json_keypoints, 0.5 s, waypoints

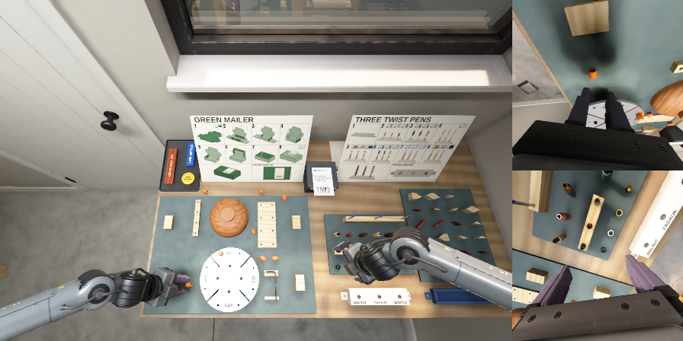R 219 -299 990, 0 0 -100, -86 -51 0, 94. L 149 241 948, -2 -40 -92, 95 -28 10, 30. Base. Head 0 69. Camera 216 0 1813, 36 0 -93, 0 -100 0
{"right": {"points": [219.1, -299.3, 1109.9, 268.0, -269.9, 989.9, 170.1, -328.3, 989.8]}, "left": {"points": [151.5, 288.5, 1057.6, 173.1, 233.7, 950.2, 125.8, 247.6, 945.0]}, "base": [0.0, 0.0, 0.000], "head": [0.001, 1.200]}

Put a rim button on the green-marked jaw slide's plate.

{"right": {"points": [219.0, -299.3, 1109.9, 267.9, -269.9, 989.9, 170.0, -328.4, 989.9]}, "left": {"points": [148.5, 289.0, 1027.8, 167.5, 245.0, 915.0, 118.3, 251.1, 915.3]}}
